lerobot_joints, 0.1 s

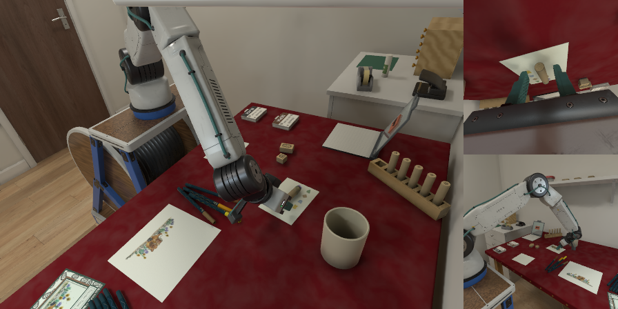R joints 26 53 86 43 61 -133, 874 -195 27, 11 61 -79, -98 19 0, 45. Camera 1100 -661 569, -50 63 -59, 82 56 -9
{"j1.pos": 26.0, "j2.pos": 52.7, "j3.pos": 85.8, "j4.pos": 42.6, "j5.pos": 61.2, "j6.pos": -133.1, "grip.pos": 41}

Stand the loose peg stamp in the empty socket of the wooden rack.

{"j1.pos": 25.6, "j2.pos": 53.2, "j3.pos": 86.0, "j4.pos": 43.1, "j5.pos": 60.4, "j6.pos": -133.4, "grip.pos": 41}
